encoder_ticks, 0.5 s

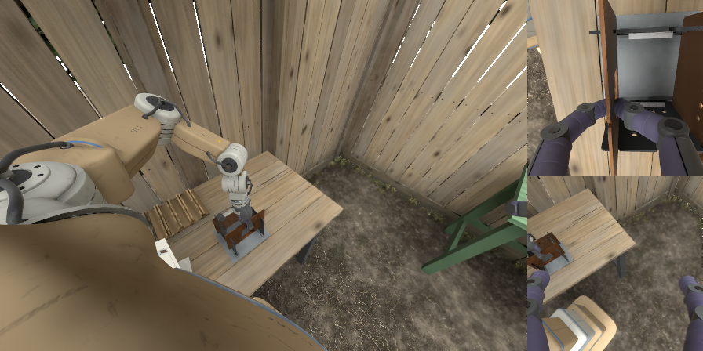R joints 120 50 -61 130 -83 19 -123, 363 -169 614, 49 47 -73, 62 -78 -8, 126, tips 0 -74 146, 0 74 147. L joints 81 46 -117 109 -57 -15 44, 305 297 160, -1 -6 -100, 26 96 -6, 0, tips 0 4 145, 0 -9 145. Torso joints 701. Base. Head 36 46. Camera 81 48 772, 56 41 -72, 59 -81 0
3414,2614,1358,3530,1099,2262,650,126,0,-74,146,0,74,147,2969,2574,716,3292,1404,1883,2548,0,0,4,145,0,-9,145,701,0,0,2048,2456,2571

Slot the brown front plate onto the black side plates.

3414,2614,1358,3531,1100,2262,650,126,0,-74,146,0,74,147,2910,2542,684,3212,1483,1868,2497,0,0,-17,131,0,25,123,702,0,0,2048,2456,2571
